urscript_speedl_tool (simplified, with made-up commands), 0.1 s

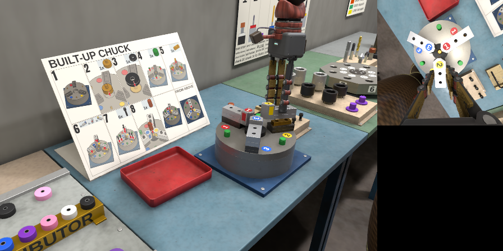R 238 345 778, -2 99 -15, -25 14 96, 32. Camera 507, 0 47 88, 100 -1 0

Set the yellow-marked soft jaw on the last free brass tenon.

speedl(in_tool([-0.002, 0.006, 0.022, 0.00, -0.03, 0.01]), a=5)
rq_move(213)
